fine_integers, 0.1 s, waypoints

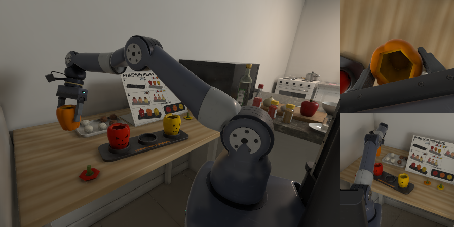R 713 -19 978, 0 34 -94, 100 1 1, 81. Base. Camera 117 431 1237, 32 -89 -33, -93 -35 5
71325,-1938,97813,-20207,-20439,-3636,8064,0,0,0

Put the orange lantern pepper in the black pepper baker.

64761,-4766,100466,-13427,-24783,-2383,7100,64,-10,0
